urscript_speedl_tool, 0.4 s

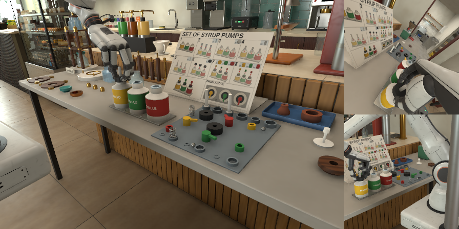R -212 213 860, 1 100 1, 78 -1 -63, 40, tips 20 36 177, 34 97 178, 8 97 178, -14 61 79, -31 59 72. Base. Camera 338, -2 41 91, 100 4 0

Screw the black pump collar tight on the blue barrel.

speedl(in_tool([0.000, 0.002, 0.003, 0.00, -0.01, 1.99]), a=5)
rq_move(208)
set_thumb([0.000, 0.000, 0.000])
set_index([0.000, 0.000, 0.000])
set_middle([0.000, 0.000, 0.000])
set_ring([0.000, 0.000, 0.000])
set_little([0.000, 0.000, 0.000])
set_base([0.000, 0.000, 0.000])
